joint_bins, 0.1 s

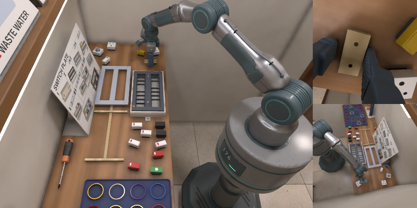R joints 74 64 61 -4 51 131, 220 -710 865, -4 -8 -100, -37 -92 9, 43. Torso joints 226. Base. Camera 666 271 1731, -29 -58 -76, -91 42 4

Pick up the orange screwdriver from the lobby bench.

128 126 129 128 129 128 122 128 128 128 128
